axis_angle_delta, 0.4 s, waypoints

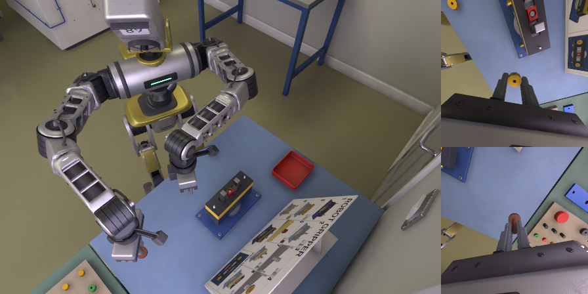R 588 -244 193, 0 0 -100, 90 -44 0, 11. L 478 -59 191, 0 0 -100, 98 -22 0, 27. Base. Camera 887 -154 965, -52 26 -81, 44 90 0

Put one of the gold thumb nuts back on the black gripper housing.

right position: 0.0 0.0 0.0; rotation: -0.36 -0.91 0.19 0.1; gripper: 0.6
left position: 6.1 5.3 -2.2; rotation: 0.00 0.01 1.00 37.9; gripper: 1.4
base: 0.0 0.0 0.0
